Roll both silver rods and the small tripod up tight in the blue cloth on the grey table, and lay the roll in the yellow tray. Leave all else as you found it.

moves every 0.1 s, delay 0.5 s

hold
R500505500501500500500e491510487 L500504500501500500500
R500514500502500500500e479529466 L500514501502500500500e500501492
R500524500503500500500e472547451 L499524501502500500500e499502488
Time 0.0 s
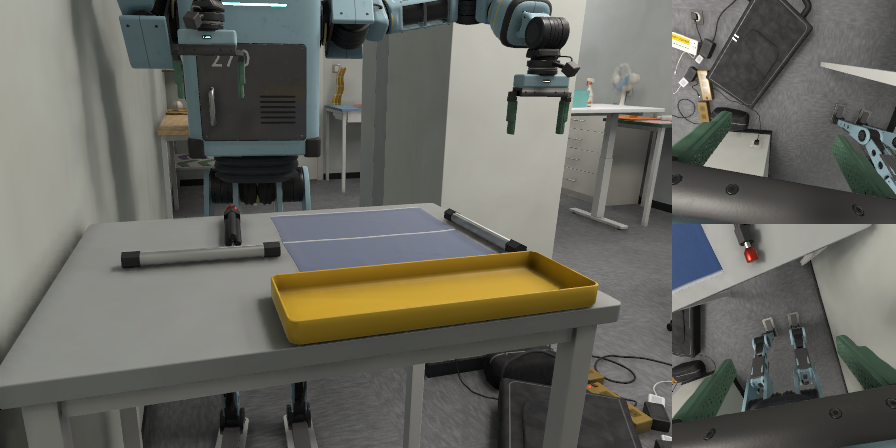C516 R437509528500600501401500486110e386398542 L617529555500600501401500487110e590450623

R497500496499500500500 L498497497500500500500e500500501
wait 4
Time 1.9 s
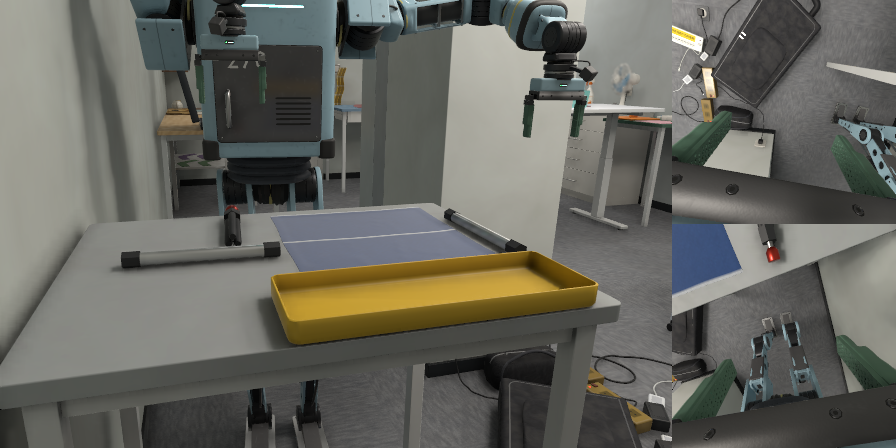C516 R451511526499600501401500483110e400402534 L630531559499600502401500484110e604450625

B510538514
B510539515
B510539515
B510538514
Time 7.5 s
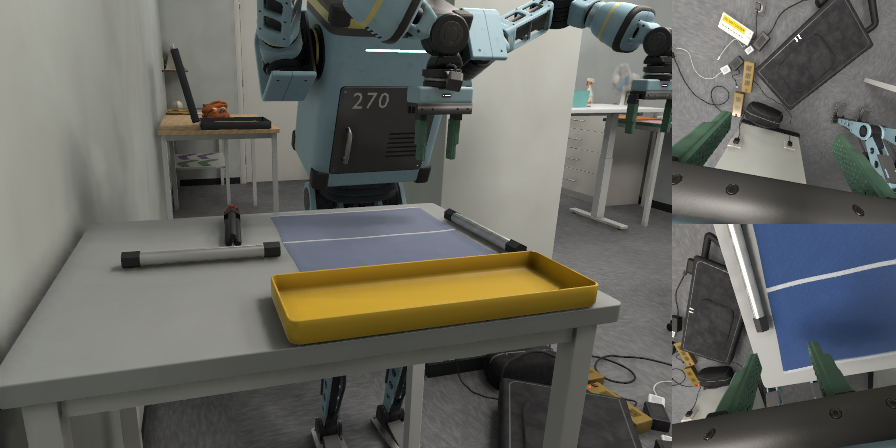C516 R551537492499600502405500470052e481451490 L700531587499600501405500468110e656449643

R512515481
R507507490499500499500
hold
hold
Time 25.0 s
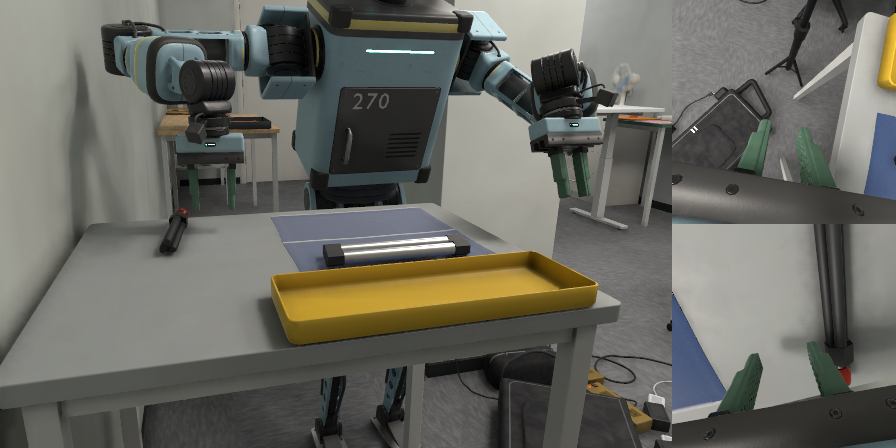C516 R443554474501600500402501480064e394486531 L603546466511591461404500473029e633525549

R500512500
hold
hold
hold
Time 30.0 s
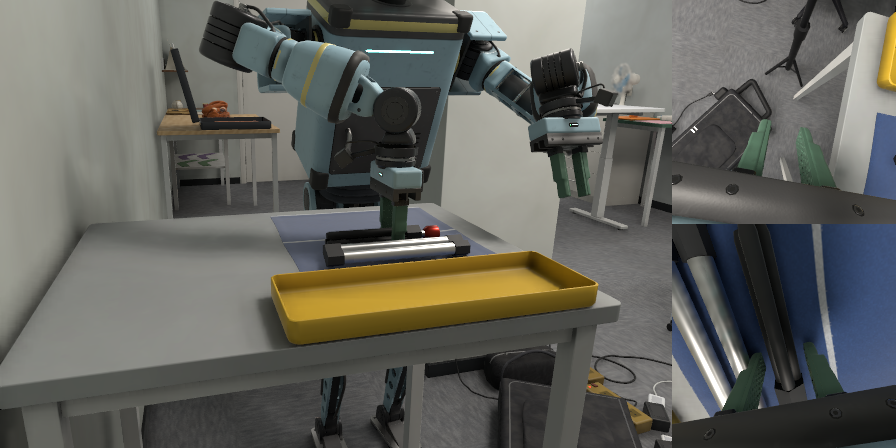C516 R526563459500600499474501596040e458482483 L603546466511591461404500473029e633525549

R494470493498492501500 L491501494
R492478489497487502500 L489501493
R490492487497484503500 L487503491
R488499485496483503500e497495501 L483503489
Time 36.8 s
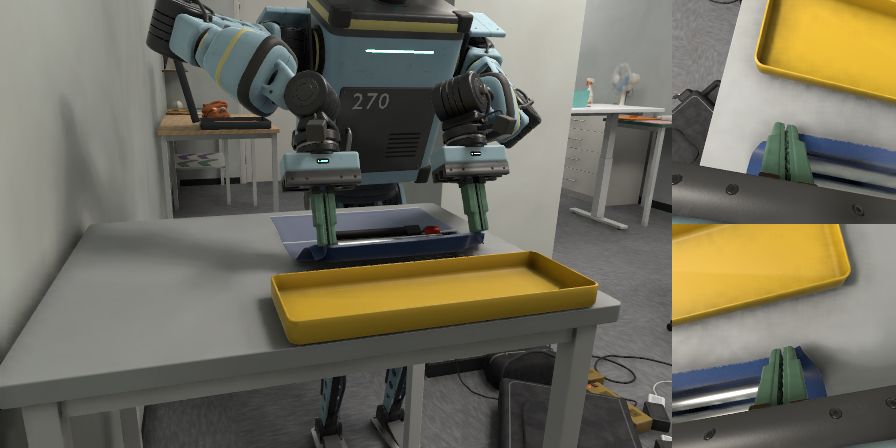C516 R499554430512590458404500473002e433478491 L557554446512589457404500474002e594518531

R494492524497500499500 L494493524497500499500e509507505
R494494524497500500500 L494495524497500498500
R493496525497500500500 L494495525496500498500
R493498525497500499500 L493497525496500499500
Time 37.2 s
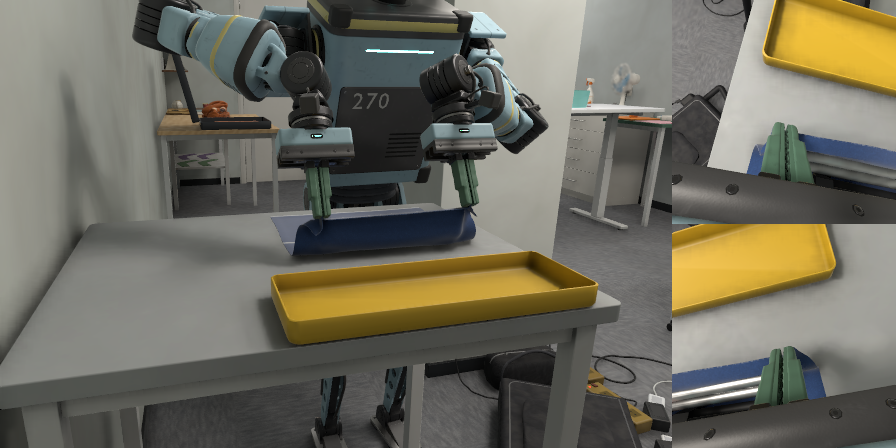C516 R497546438514587453404501473002e425475496 L555546454514586451404500473002e598522533

R493499525496500499500 L493499525496499499500
R494502523496500499500 L494502523496499499500
R495505521496500499500 L494506522495500498500
R496511517497500499500 L496511517495500498500
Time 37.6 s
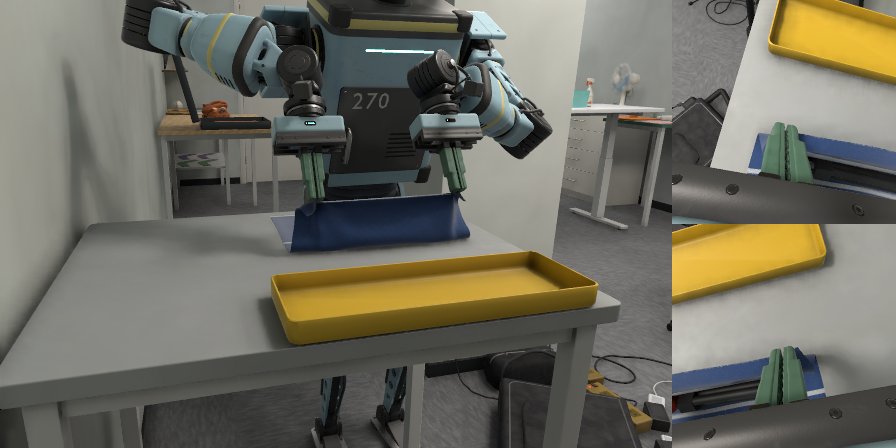C516 R494542450514585449404500473002e416475503 L552543466515582445403500474002e602526536

R496515513497500499500 L497516512495500498500
R497517509497500499500 L498518507496500499500e505508507
R498517506497500499500 L499518504496500499500
R499514504497500499500 L499514503497500499500
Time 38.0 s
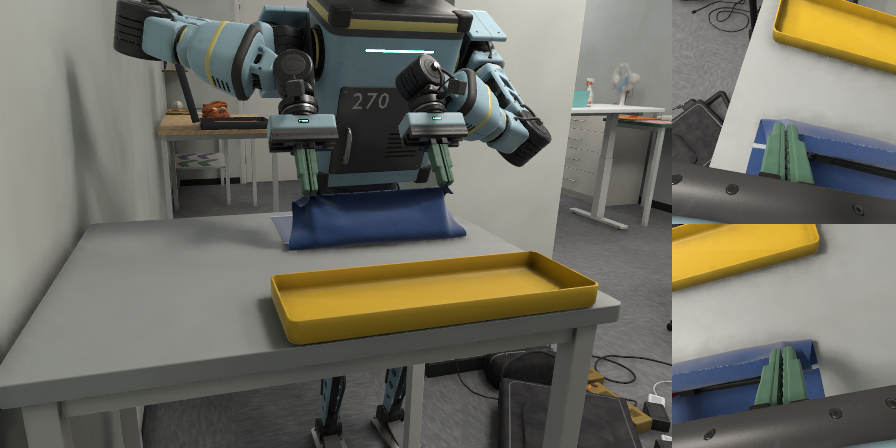C516 R491543459516581444404501473002e410478508 L549544476517578440404500473002e604531539

R500510502 L500510502498500499500
R500505501499500500500 L500504501
hold
hold
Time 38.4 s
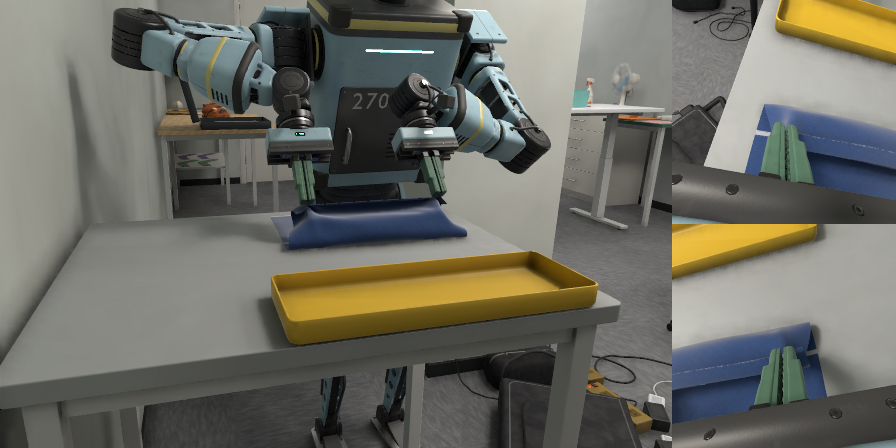C516 R490549464517578440404501474002e408482509 L548551480518573435404500473002e605535543

hold
R500500500500500500527 L500500500500500500527
hold
hold
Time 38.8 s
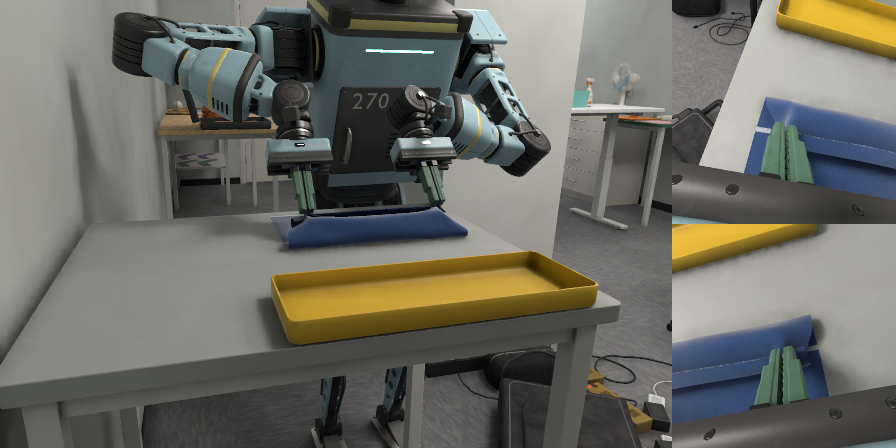C516 R490552464517577438404501474002e408484509 L548553480519572433404501473002e606536544

hold
L499500500
R498499504503500501500 L498499504503500501500
R497497509507500502500 L497498509506500502500
R495495515511500503500 L496496516510500503500
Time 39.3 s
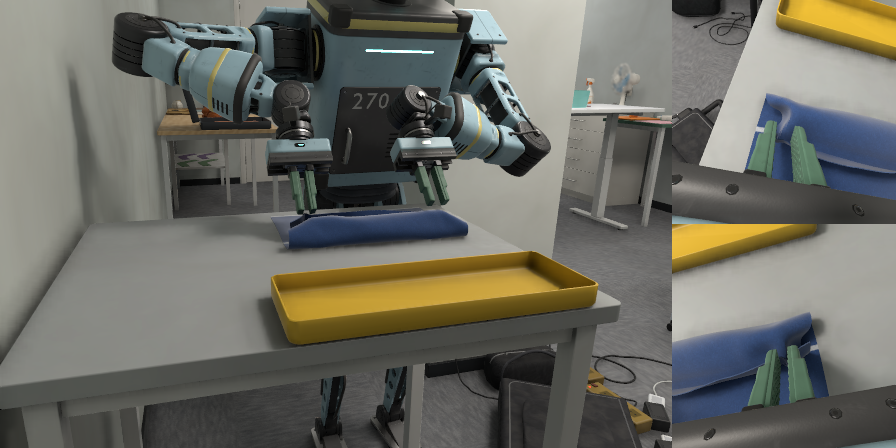C516 R490552464517577438404501474017e408484509 L548553480519572433404501473025e606536544

R494494521515500504500 L495495521513500503500
R493495525517500504500 L494496525515500504500e493500498
R492498526517500505500 L493498527515500505500e500490492
R491501527517501505500 L493500527516500504500e509479486
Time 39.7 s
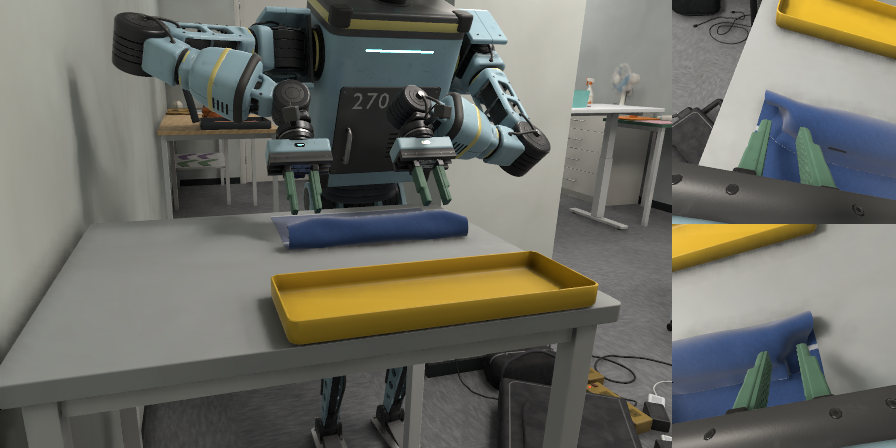C516 R489552465517579441404501474029e408483510 L547553481518574435404500473029e605536544

R491502527517501505500 L494501528516500504500e511476485
R490502528518500505500 L494502529516500504500e509481489
R490501528518500505500 L494502530516500504500e506487493
R490501528517500505500 L493502530517500505500e504491496
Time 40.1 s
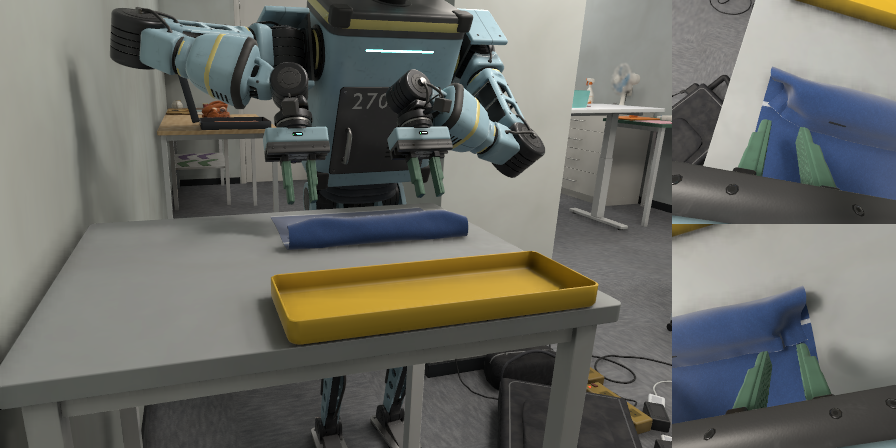C516 R486550475512590459404501473029e406480511 L545551491513586451404500474029e603535542

R491502528517500505500 L493503529517500505500e502496498
R491504528518500505500 L494505527516500504500e503499500
R491507526517500504500 L495508525514500504500e504499500
R493512518511500503500 L496512517509500503500e507496499
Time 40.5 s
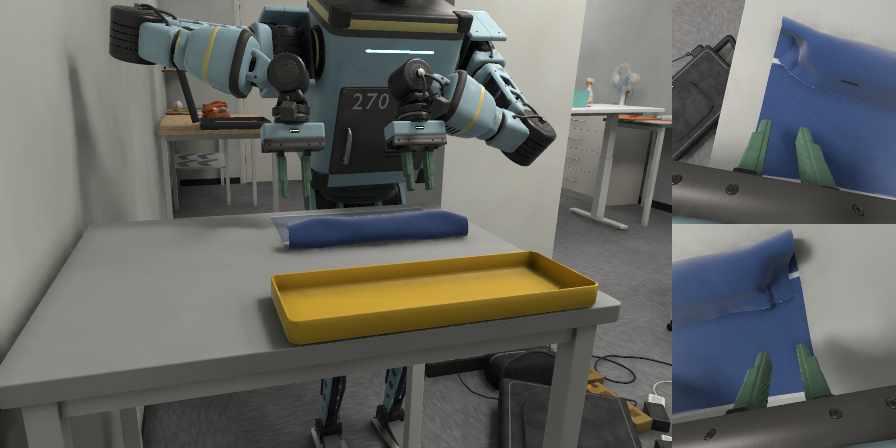C516 R483550485506598480404500474029e406479512 L542551501509595469403500474029e606528538

R497515508 L498514507504500501500e508493498
R500510501 L500509501e505494499
R500504499 Le502498500
L500501500
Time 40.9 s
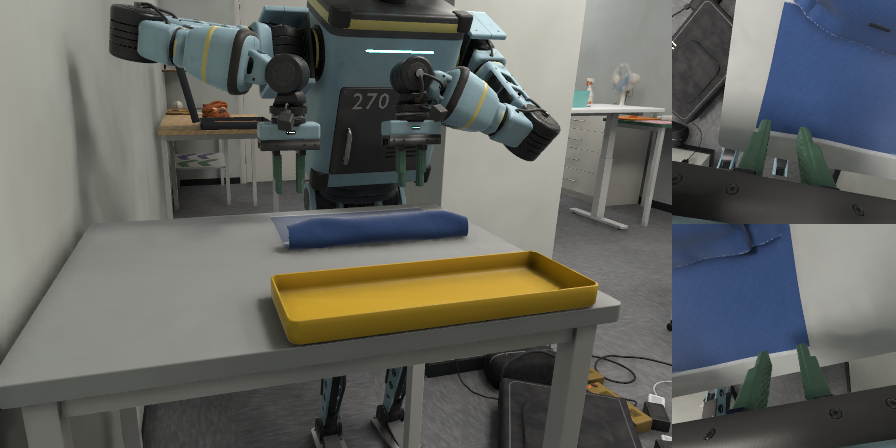C516 R478551499498600509404500473029e407479511 L539553515502600494403500474029e608526537

hold
R500500500 L500501500
R500506500 L500506500e503496499
R501513500 L499512499e506491497
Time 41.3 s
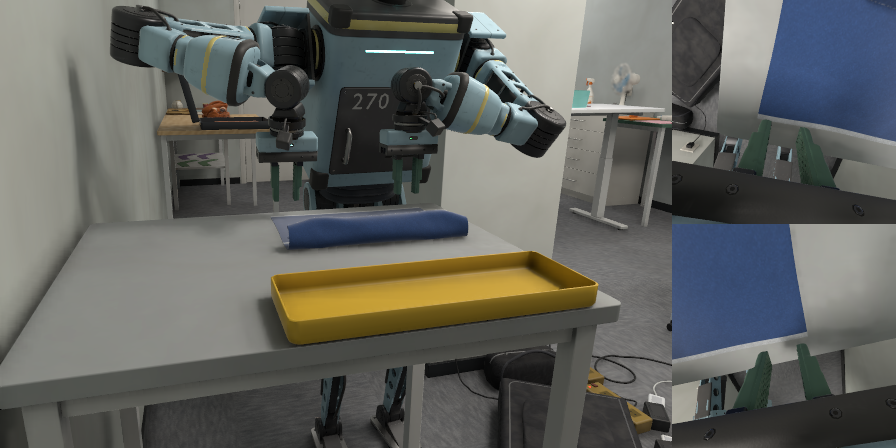C516 R477556502496599515404500473029e407480510 L539557518500600500403500474029e610524537

R501516500 L499515499e506489496
R501515499 L499515500e505490497
R500512499 L500512500e504495498
R500509500 L500509500e502500500
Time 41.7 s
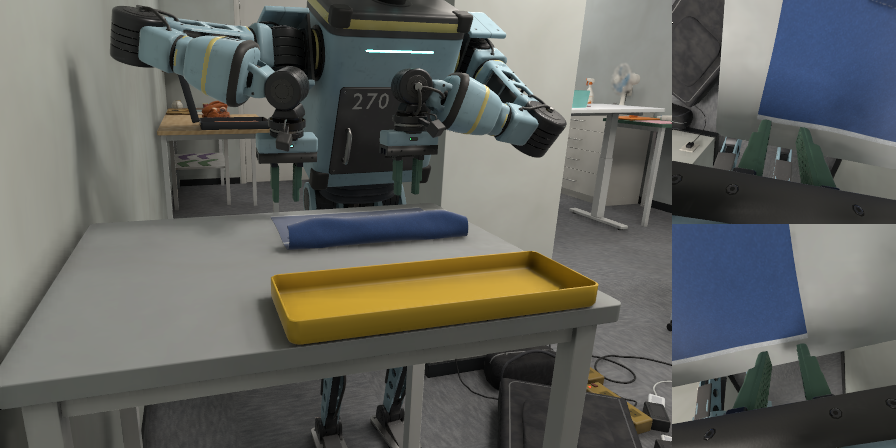C516 R477556502496599515404500473029e407480510 L539558518500600500403500474029e610524537

L500505500
hold
hold
R500503500501500500495 L500502500500500500495
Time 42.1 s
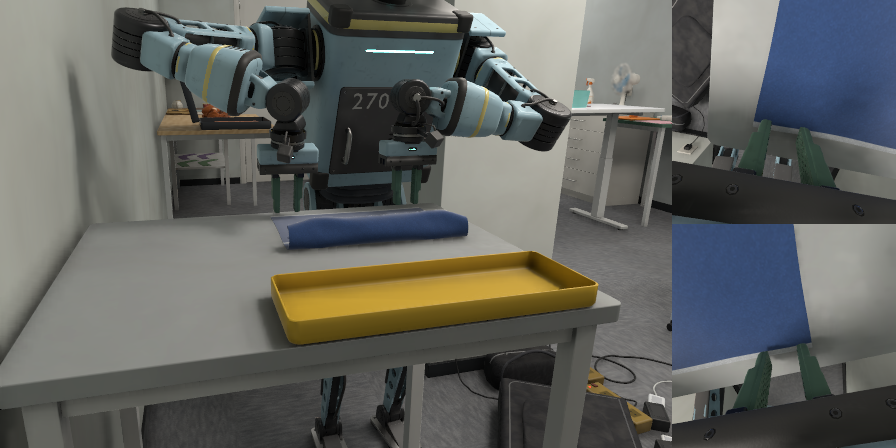C516 R477562501496599515404500473029e409482508 L538564518500600500403500474029e613520535

hold
L500503500
R499503500500500500495 L500503500500500500495
hold
R499503501500500501495 L500503500500500500495
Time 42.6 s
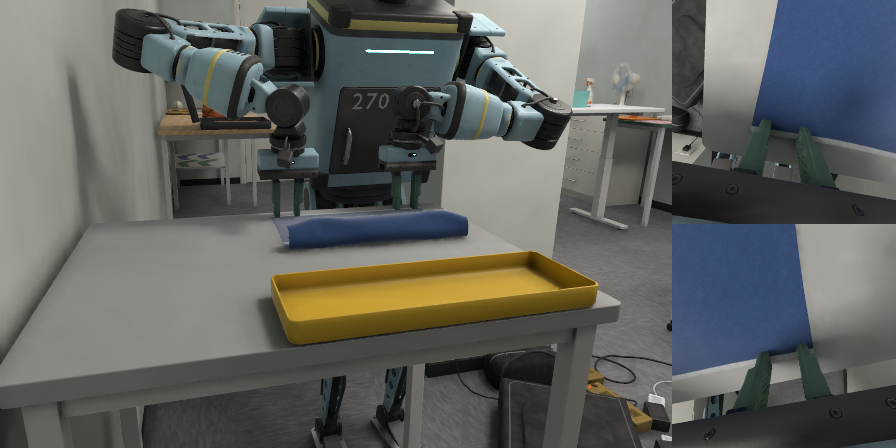C516 R477564501496599515404500474029e409482508 L538566518500600500403500474029e613520535

hold
R498503500501501500495 L501503500501500500495
R498503500501501500500
R497503500500500501497 L501503500500500499497
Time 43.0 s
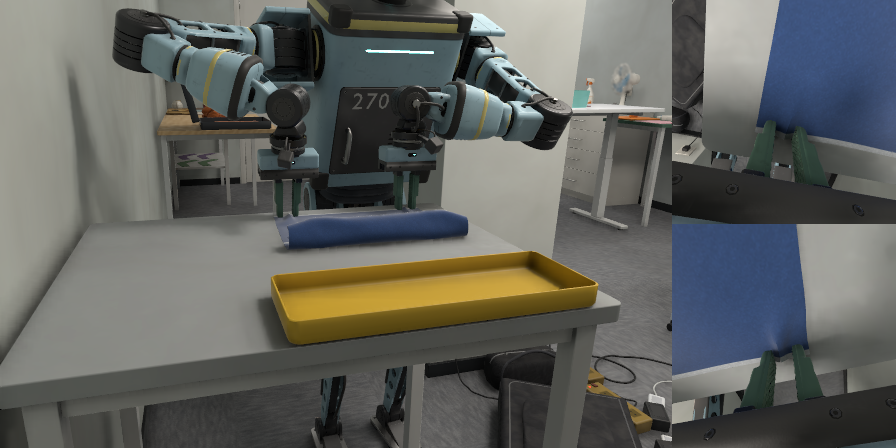C516 R478564501496599515404501473020e409482508 L538566518500600500404500474020e613520535

hold
R497504500501500501497 L502503500500499499497
hold
L503503500501500499497
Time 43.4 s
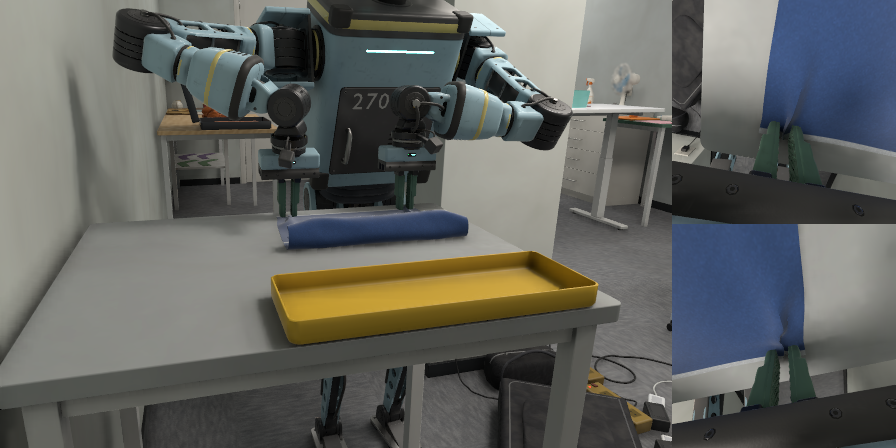C516 R478564501497599515403501474011e409482508 L538566518499600500403499474012e613520535

hold
R497504500500501501497
hold
hold
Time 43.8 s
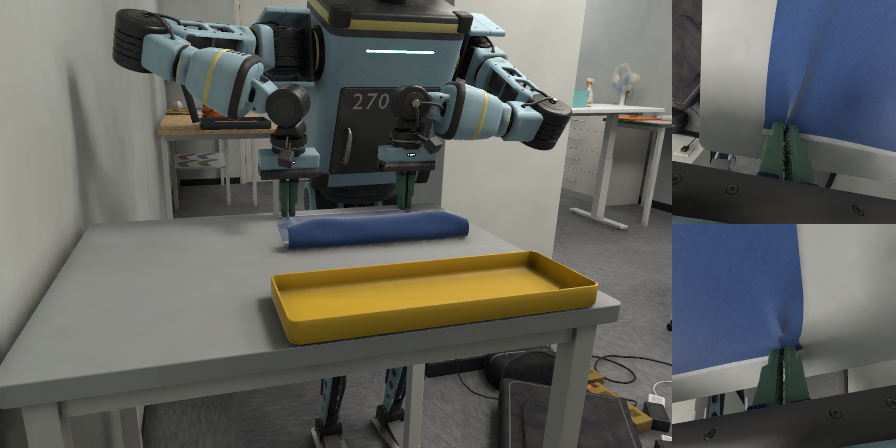C516 R478564502497599515404501473004e409482508 L538566518499600499404499473004e612520535

R499497495500500502500 L504496495
R501490488 L505488489
R504479480499500501500 L507477481e503472489
R507470475498500500500 L507469475499500499500e503464487
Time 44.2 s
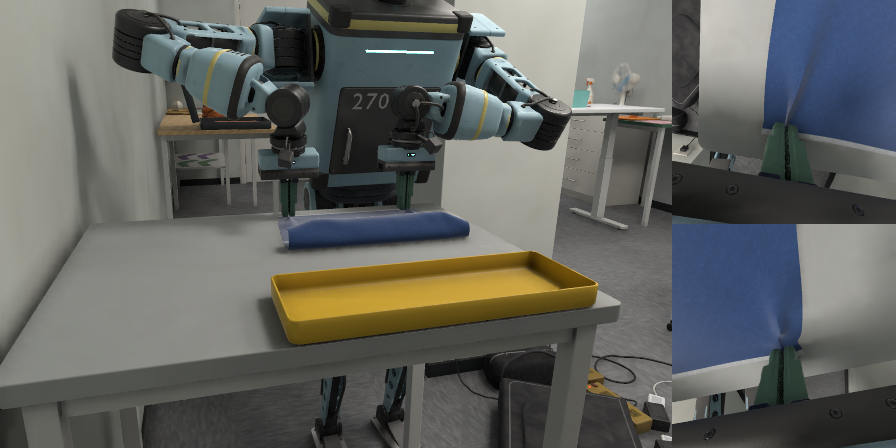C516 R478564502497599515404502474003e409482508 L537566518499600500403499474002e612520535

R508465471497500501500 L508463472e500467489
R509465470497500501500 L507463472499500499500e499467490
R509463468497500500500 L508462469e500461490
R509464466497501500500 L510463466499500499500e498465493
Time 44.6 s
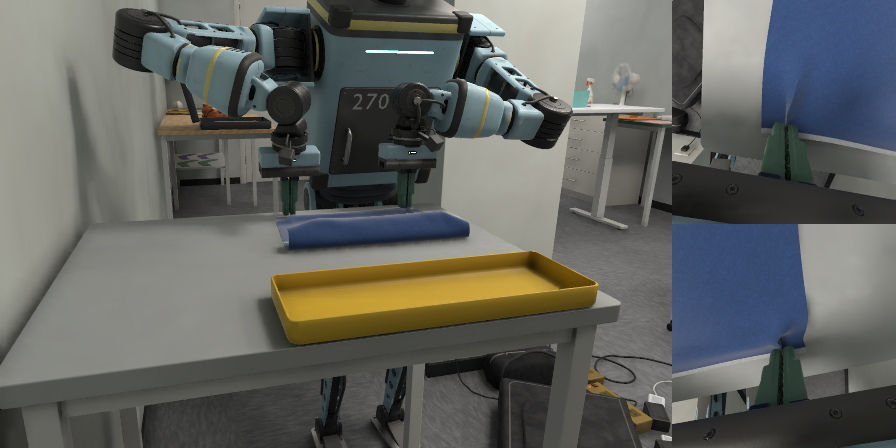C516 R479561499497599515404501474002e410481507 L538562515499600500403499474002e613516533

R509472461497501500500 L511472461499500499500e496476495
R511483455497500500500 L513482455498500499500e492483496
R512497453497500499500 L514496452e490491496
R512506454496500499500 L513505453
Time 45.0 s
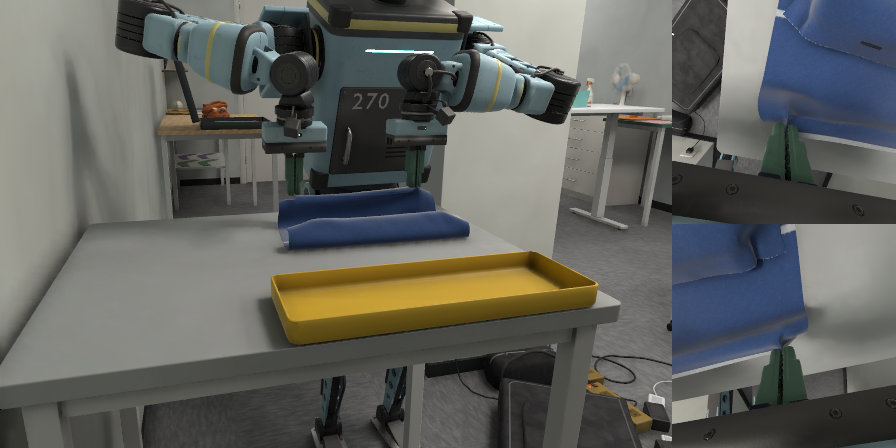C516 R483548488497599512404500473001e413476505 L541549505500600499403499474002e613505530

R510519458496500500500 L513519458498500499500
R508525464495500500500 L511525463
R505530474496499499500 L508530473498500499500
R503530484497499499500 L505530483
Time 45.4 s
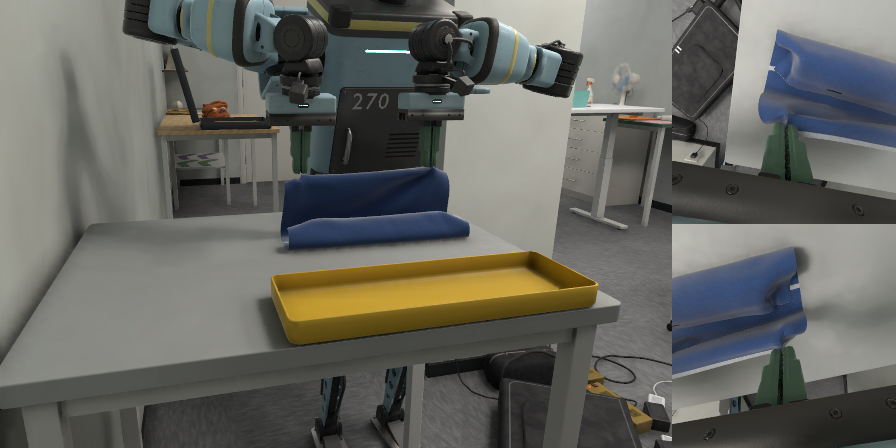C516 R488536470498600508403501474001e422470499 L546537486501600497403500474002e610492527

R501524492498500500500 L503523492498500499500
R500516497 L502516497
R499508499 L502508500
hold
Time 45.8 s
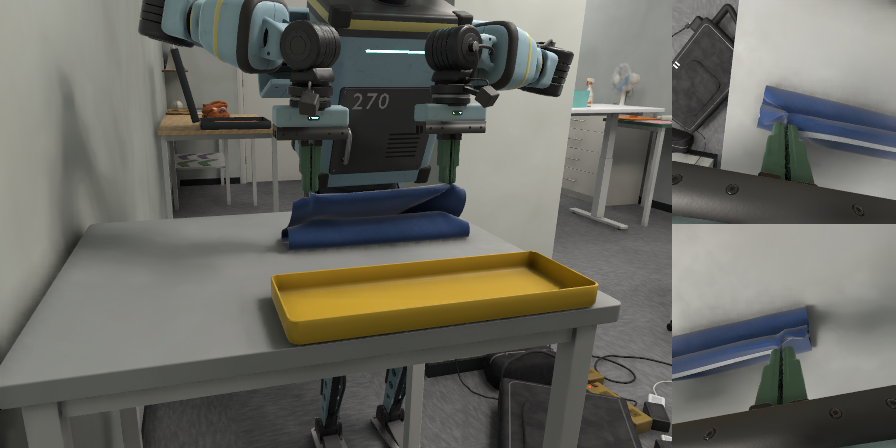C516 R493544453500600503403500474001e430474493 L551545469501600495403500474002e604496526

hold
hold
R499501501499500500540 L501500500501500500532
R499501501499500500540
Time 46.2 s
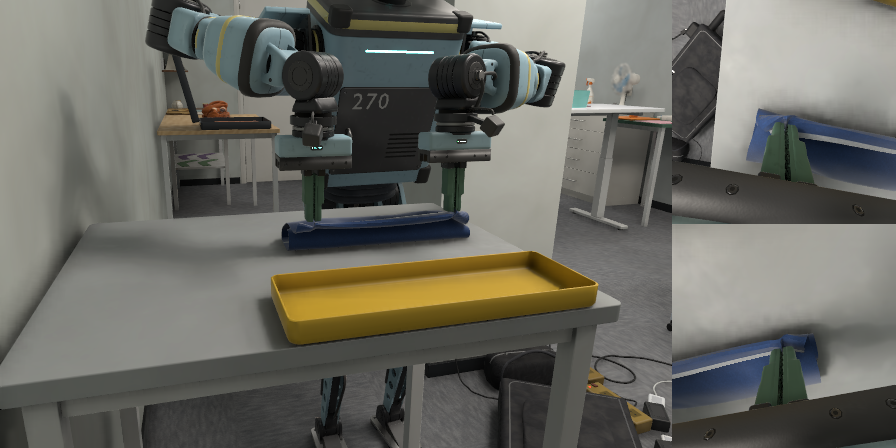C516 R493552450500600501404501474001e432477492 L551554465502600493403500474002e602499526

R499500501500500501540
R499500500500500501540
R500500500500500500526
hold
hold
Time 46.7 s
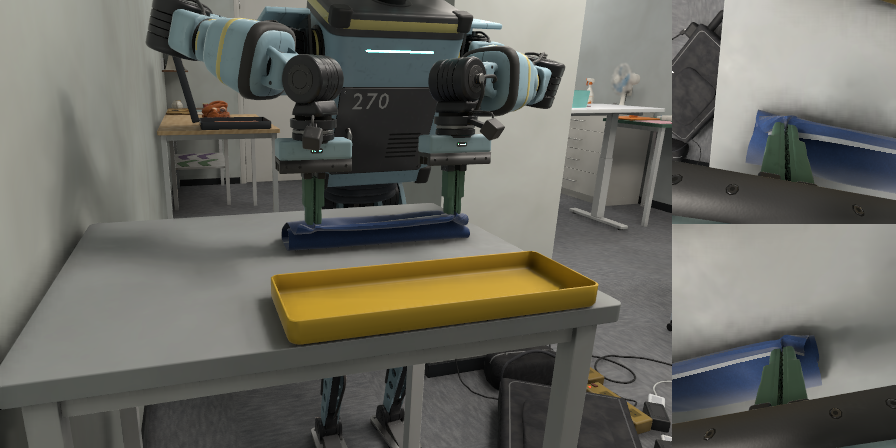C516 R493552450501600500404501473010e432477492 L552554465502600494403500474014e602499526

hold
R500498497 L501497498
R502493493 L502492493
R504484492500502500500e506491498 L505483493
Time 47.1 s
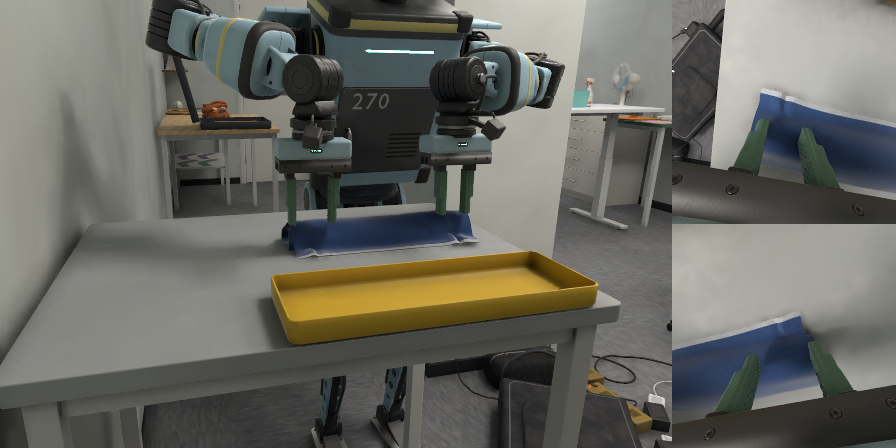C516 R493552450500600500404500473057e432477492 L552554465502600494403500474034e602499526

R505475496500505500500e504485500 L510473499
R507475501500510500500e503489500 L522472509
R510487506500515500500e503494499 L536483520501500500500e543493509
R511497508500518500500e505496498 L545493526503499501500e551499515
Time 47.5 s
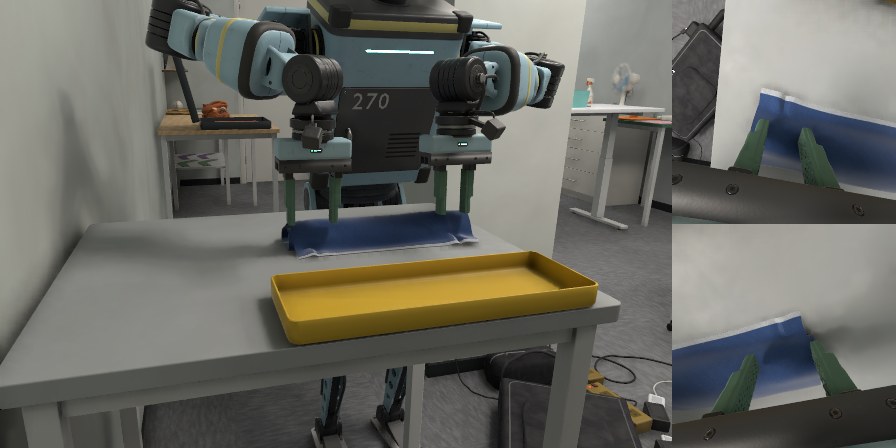C516 R493552449500600500404500474057e432477492 L552554465502600494403500474034e602499526

R512500507500519500500 L548497527e551502519
R511501507500519500500 L548497528503500501500e549502523
R511502508500519500500 L548496528
R511501507500519499500 L544496526503500500500
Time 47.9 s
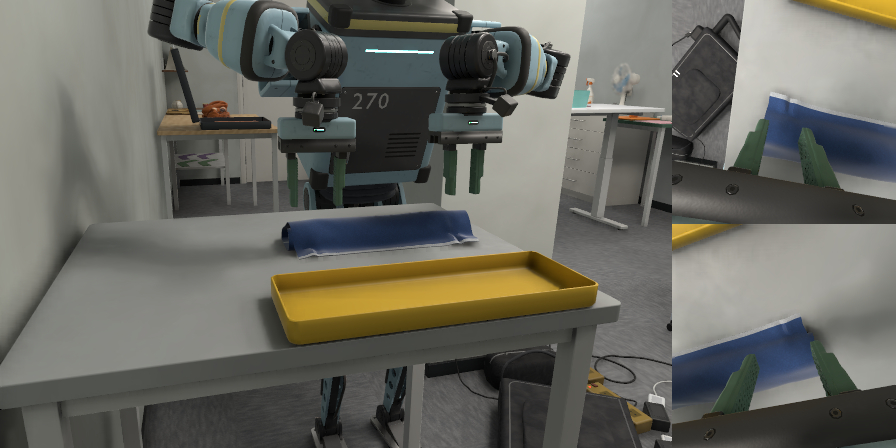C516 R496543448500600500401500484057e434473491 L559543466502600494403500474034e612494527

R512501507500519499500 L537498522503500500500
R512501507500519500500 L525499514
R511502508500519500500 L511499506
R511502507500519500500 L502500502
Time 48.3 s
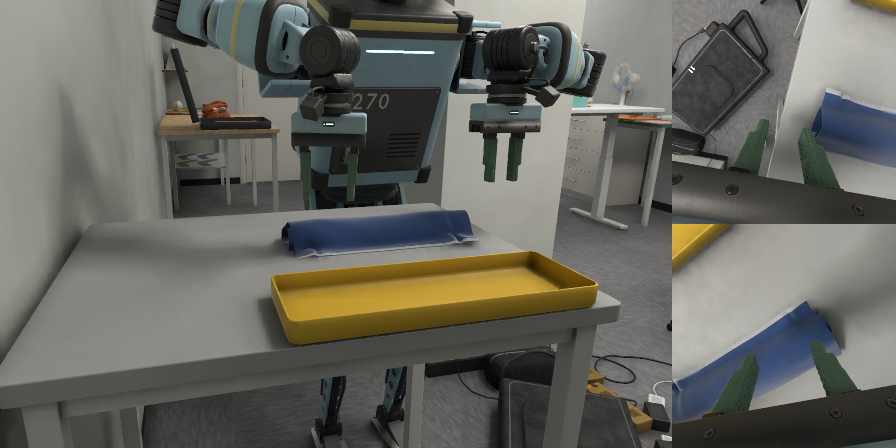C516 R500543451500600501400500509057e436472490 L576542477501600497404500473034e628494534

R511502507499519500500
R511501507499519500500e508494498
R511501507500519499500
R512500507500519499500
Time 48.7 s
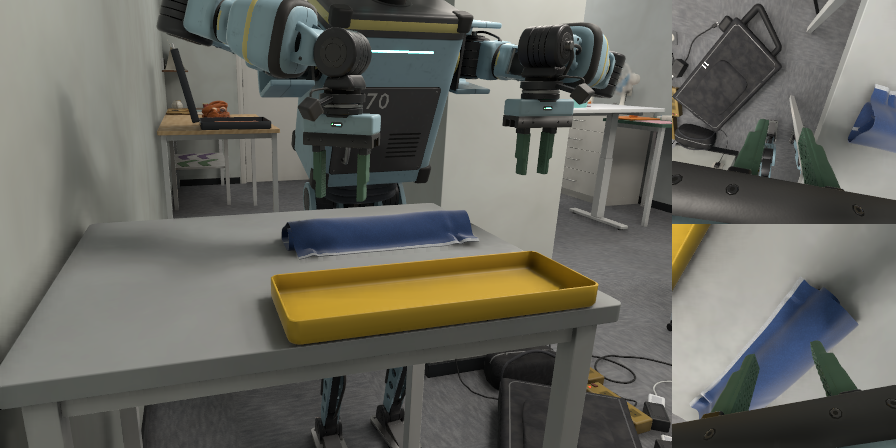C516 R505543454500600501408500540057e439471489 L592540486500600499404500474034e642495544

R511502508500519500500
R511501508500518500500
R511502508500518500500
R511501507500519500500
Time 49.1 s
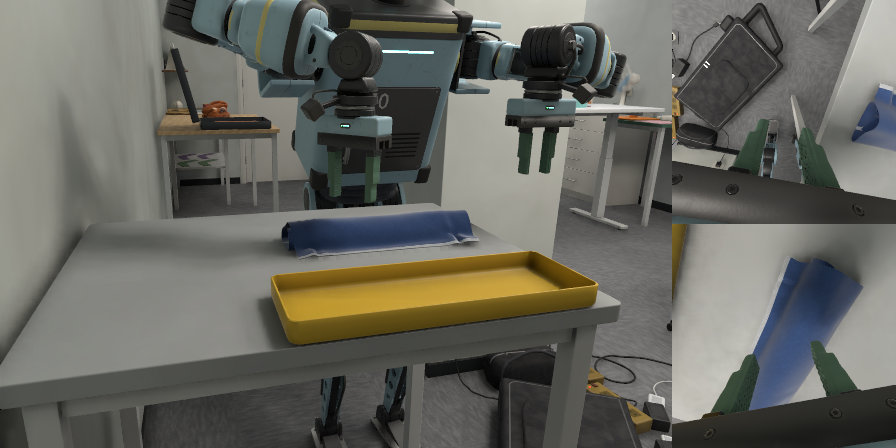C516 R510544458500600500423500564057e442470488 L592540486500600500404500474034e642495544

R511501507500519500500
R511501506500517499500
R509501506500515499500
R506501504500510500500e506497499
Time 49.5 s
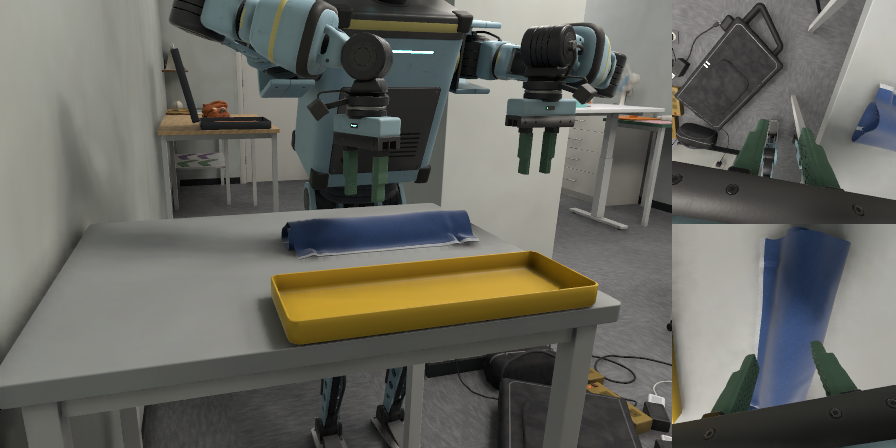C516 R515544461500600500444500583057e446469487 L592540486500600500404500474034e642495544

Re503496500
hold
R500500500500500500500
hold
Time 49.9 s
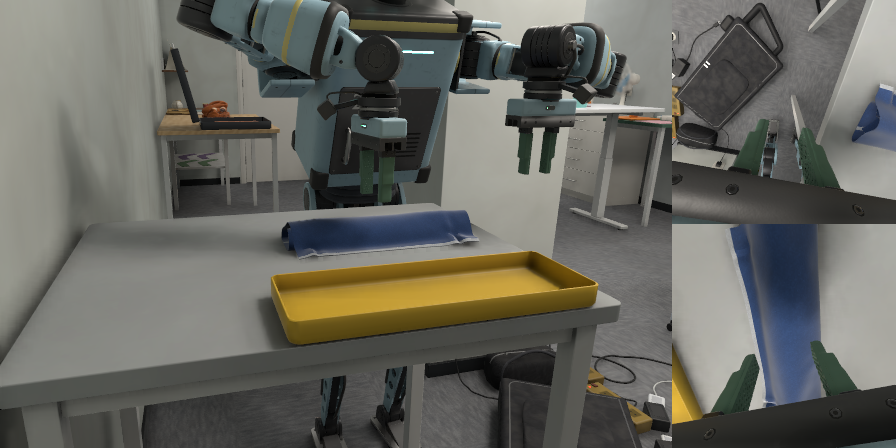C516 R519545464500600500468500595057e449469486 L592540486500600500404500474034e642495544

hold
R500504499505500501500
R500509498511500503500
R500512497514499504500
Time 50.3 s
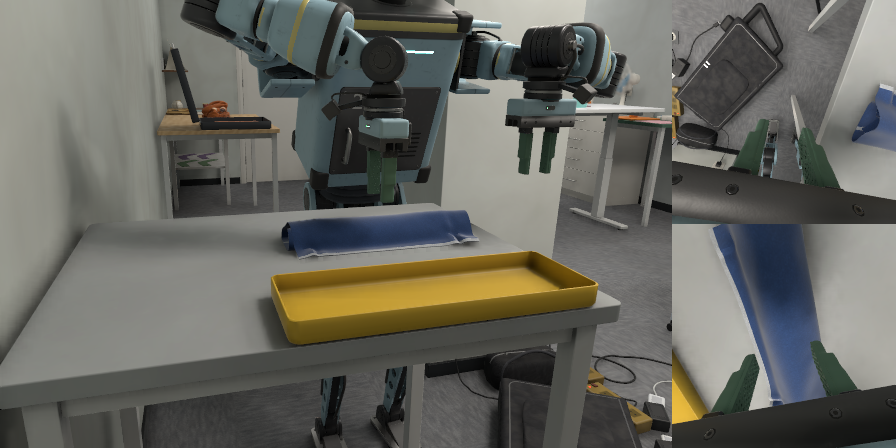C516 R521545465500600500474500597057e450468486 L592540486500600500404500474034e642495544

R500514498515499504500
R499518501511500503500
R499520504507500502500
R499517504
R499511503
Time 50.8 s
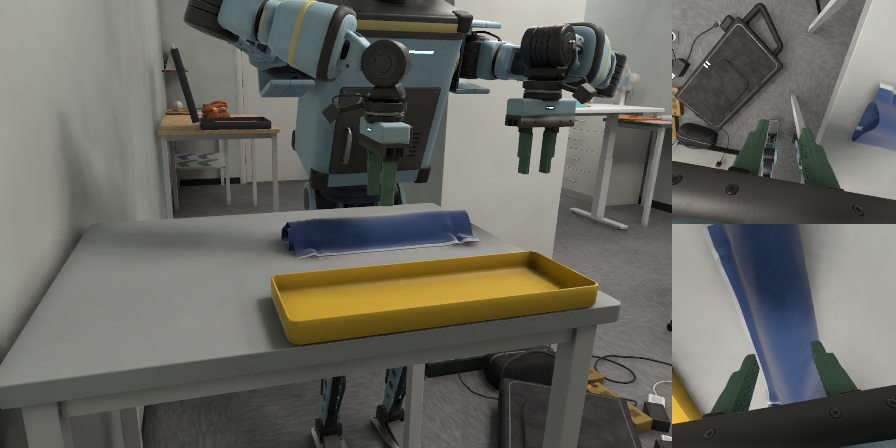C516 R521547464498600508474492596057e452470485 L592540486500600500404500474034e642495544

R500505501
hold
R500501500
hold
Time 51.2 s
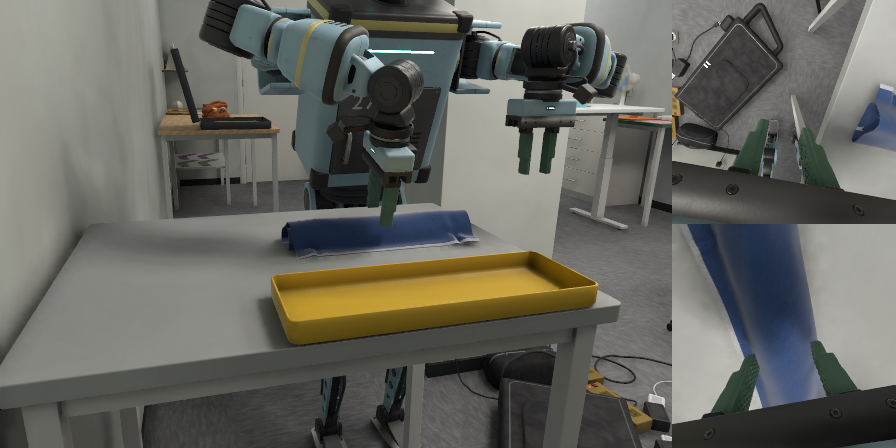C516 R520555465493597525474474593057e459478483 L592540486500600500404500474034e642495544

hold
hold
R500500500500500500460
R500500500500500500460
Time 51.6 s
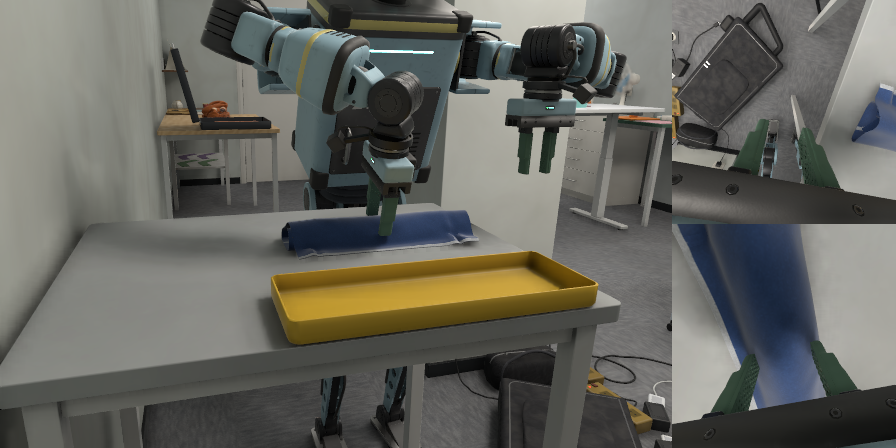C516 R520557465493597525474474593057e458479483 L592540486500600500404500474034e642495544

R500500500500500500490
R500500500500500500490
R500500500500500500490
R500500500500500500490
R500500500500500500490
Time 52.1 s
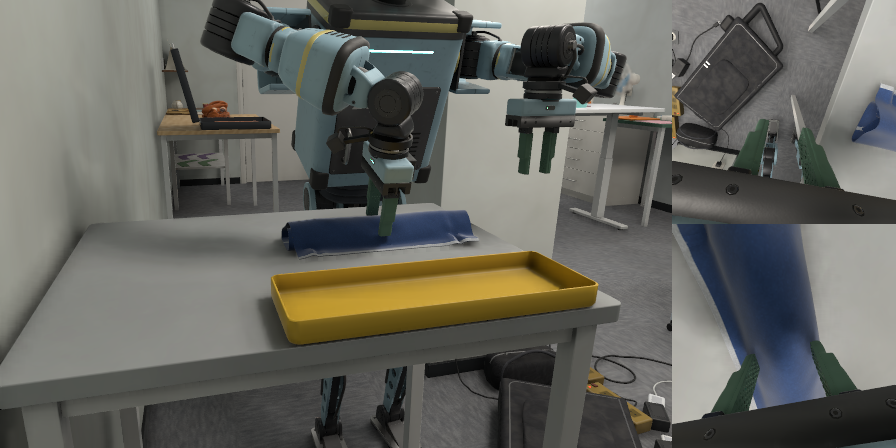C516 R520557465493597525474474593051e458479483 L592540486500600500404500474034e642495544

R500500500500500500490
R500501500500500500490
R500501500500500500490
R500500500500500500490
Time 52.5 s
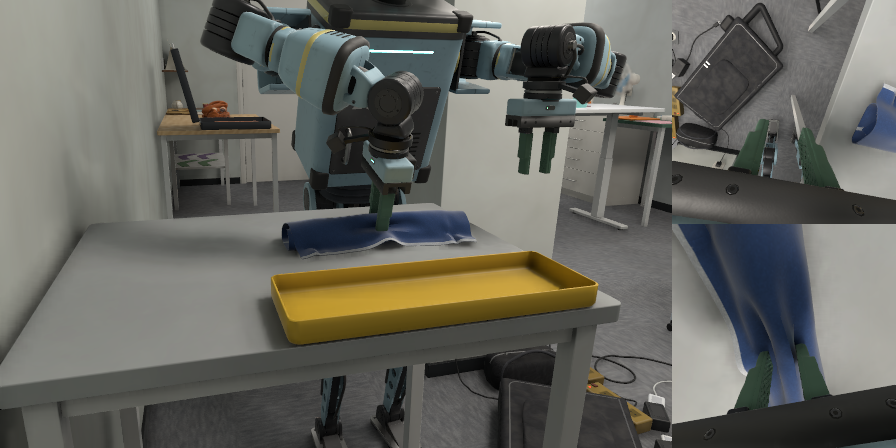C516 R520557465494597525474475593031e458479483 L592540486500600500404500474034e642495544

hold
hold
hold
R500497500
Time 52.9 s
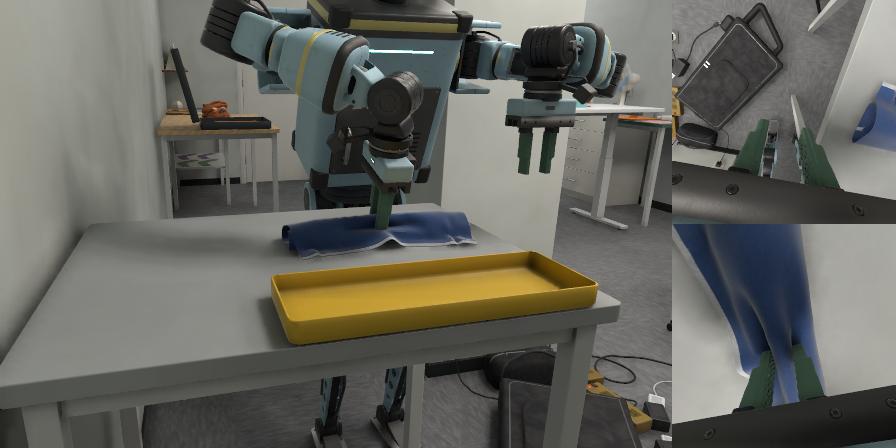C516 R520557465494597525474475593021e458479483 L592540486500600500404500474034e642495544

R500492500
R500484499496500499500
R501478498492501498500
R501474497487503497500e485476506
R501475496486506496500e485475507 L500500500
R502477494488512497500e489481506
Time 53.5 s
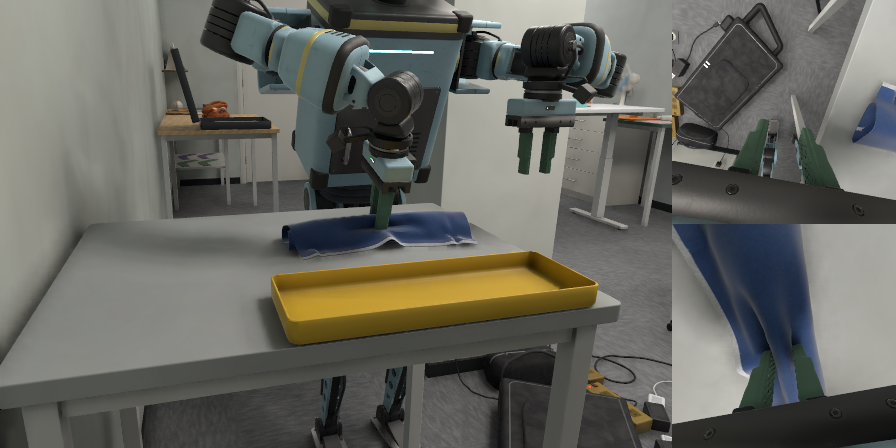C516 R520556465494597525474475593021e458478483 L592540486500600500404500474034e642495544

R502481492492518499500
R502487490495521500500
R502492489498523500500
R502495486499529500500
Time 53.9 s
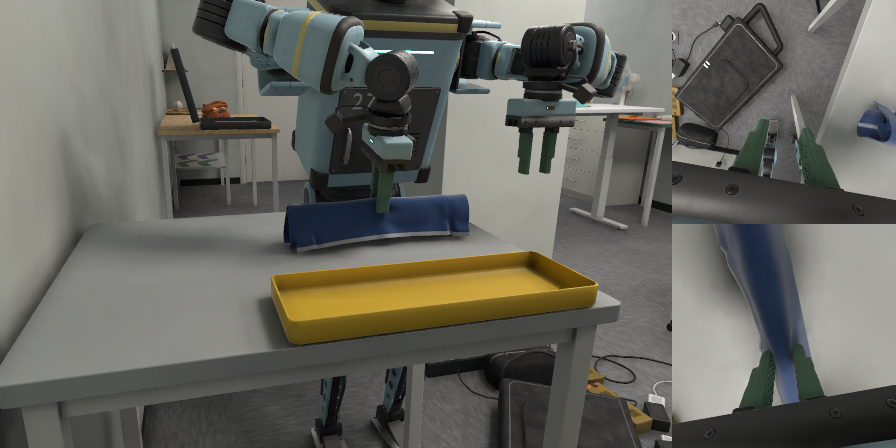C516 R520547464497599511476489596021e452469485 L592540486500600500404500474034e642495544

R502497483499535500500
R503499480499539500500e510497499
R503499479499541499500e513497498
R504499478499542499500e513499498
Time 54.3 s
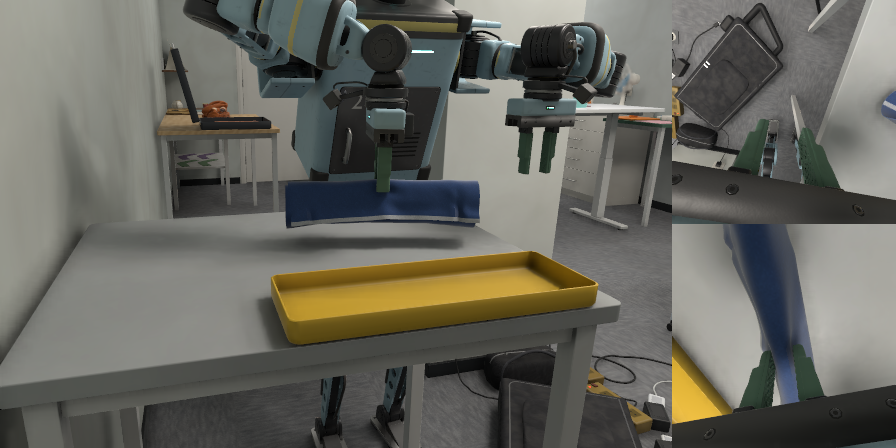C516 R521540461500600500503500600021e452466486 L592540486500600500404500474034e642495544

R503499479499542500500e516500497
R503500479499542500500e515500498
R503498479499542500500e516500498
R503498479499542499500e517502497
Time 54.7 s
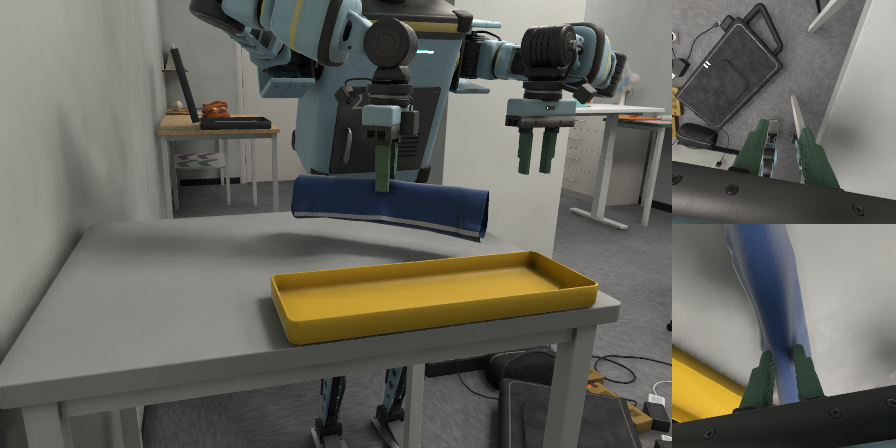C516 R522540453500600500553500585021e456465486 L592540486500600500404500474034e642495544

R504499479499542500500e518504498
R503499479499542500500e519503498
R503500479499542500500e520503499
R503499479499542499500
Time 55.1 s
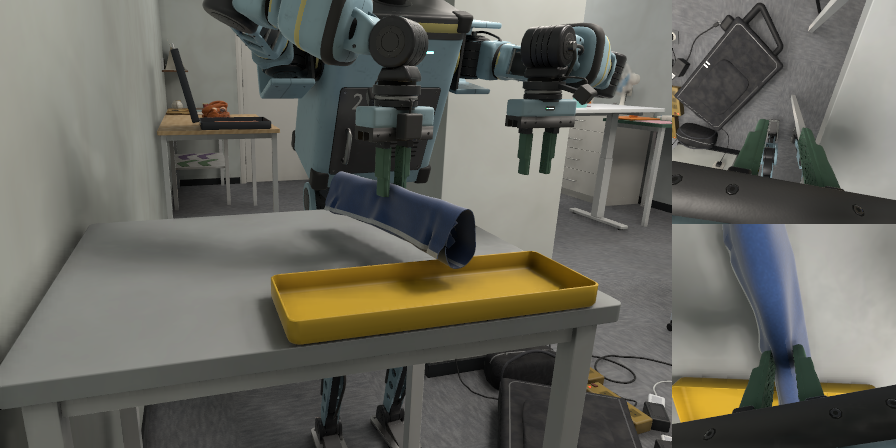C516 R524540444500600500593500538021e463465485 L592540486500600500404500474034e642495544

R504497479499541499500
R503499481499538500500
R503499482498533500500
R504500479496527498500
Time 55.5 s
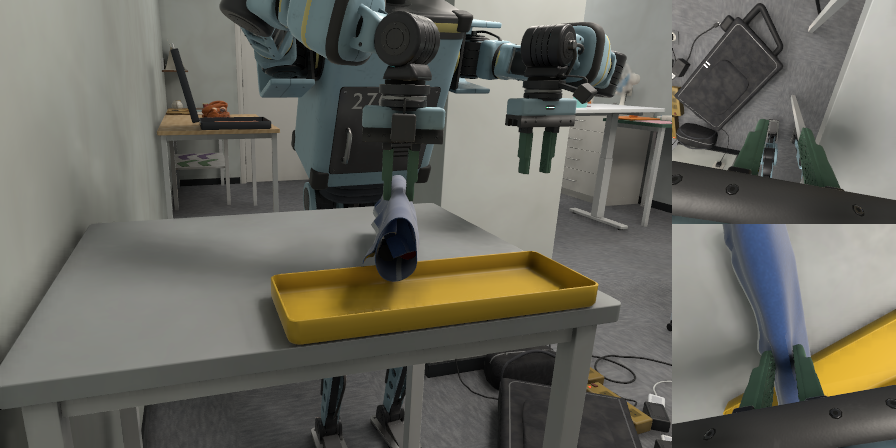C516 R525540436499600500599501484021e469467484 L592540486500600500404500474034e642495544

R506503476493523496489
R505503479493516497500
R502501489496507499500
hold
